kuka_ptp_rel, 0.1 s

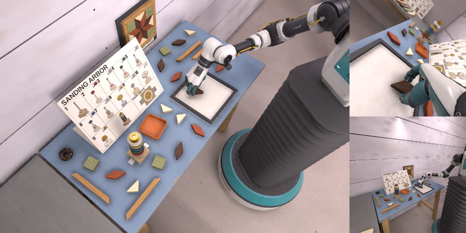R joints -6 37 109 45 -62 -21, 418 -348 29, 3 -6 -100, 87 49 0, 41, tips 15 18 125, 24 75 126, 7 75 125, -10 41 65, -21 39 59. Torso joints 390. Base. Camera 810 260 1051, -21 -43 -88, -92 38 3

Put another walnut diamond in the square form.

PTP_REL {A1 0.15, A2 1.40, A3 0.90, A4 0.56, A5 -0.33, A6 1.72}
GRIP(45.3)
SET_thumb({thumb_x -0.1, thumb_y -2.3, thumb_z -0.1})
SET_index({index_x 0.0, index_y 3.2, index_z 0.0})
SET_middle({middle_x 0.0, middle_y 3.2, middle_z 0.1})
